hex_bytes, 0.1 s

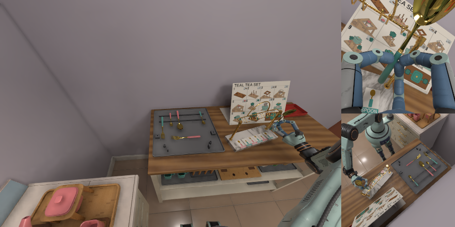R 644 535 481, -23 -9 97, 97 -2 23, 7, tips 0 -16 133, 9 6 131, -5 5 132. Base. Head -3 44. Camera 673, 0 69 72, 100 0 0

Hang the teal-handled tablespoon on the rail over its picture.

800800800800800800FFF800800800800800800800800800800800800800800
